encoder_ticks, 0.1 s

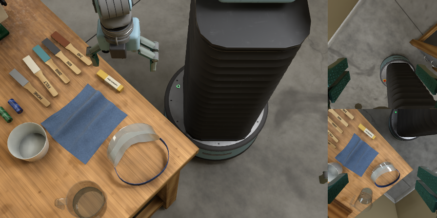R joints -6 145 114 141 -65 15, 315 -341 307, 0 0 -100, 0 100 0, 120. L joints 68 0 46 0 -113 0, 552 212 138, 0 0 -100, 0 -100 0, 120. Torso joints 357. Camera 769 -244 1096, -39 0 -92, -1 100 0
1979,3694,3342,3647,1309,2218,120,2818,2048,2568,2047,757,2047,120,357

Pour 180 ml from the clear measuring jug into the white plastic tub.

1987,3707,3328,3667,1293,2202,120,2831,2048,2570,2048,744,2047,120,334
